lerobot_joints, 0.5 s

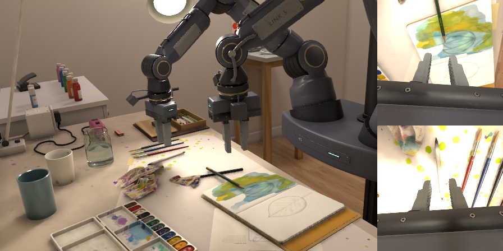R joints 8 43 5 83 -28 55 2, 544 -256 66, 0 1 -100, 19 -98 0, 28. L joints -36 41 -18 92 -9 56 105, 470 48 132, -1 1 -100, -98 22 1, 28. Torso joints 446. Base. Camera 889 777 482, -36 -87 -33, -91 41 -8
{"right_j1.pos": 7.5, "right_j2.pos": 43.5, "right_j3.pos": 4.9, "right_j4.pos": 83.2, "right_j5.pos": -28.5, "right_j6.pos": 55.2, "right_j7.pos": 1.6, "right_grip.pos": 26, "left_j1.pos": -36.2, "left_j2.pos": 41.2, "left_j3.pos": -17.6, "left_j4.pos": 92.1, "left_j5.pos": -8.7, "left_j6.pos": 56.5, "left_j7.pos": 104.7, "left_grip.pos": 26, "t1.pos": 445.9, "forward.pos": 0.0, "left.pos": 0.0, "turn_left.pos": 0.0}

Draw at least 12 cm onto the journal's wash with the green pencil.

{"right_j1.pos": 7.5, "right_j2.pos": 43.5, "right_j3.pos": 4.9, "right_j4.pos": 83.2, "right_j5.pos": -28.5, "right_j6.pos": 55.2, "right_j7.pos": 1.6, "right_grip.pos": 26, "left_j1.pos": -41.3, "left_j2.pos": 49.7, "left_j3.pos": -20.8, "left_j4.pos": 91.6, "left_j5.pos": -3.0, "left_j6.pos": 49.9, "left_j7.pos": 124.2, "left_grip.pos": 26, "t1.pos": 445.9, "forward.pos": 0.0, "left.pos": 0.0, "turn_left.pos": 0.0}
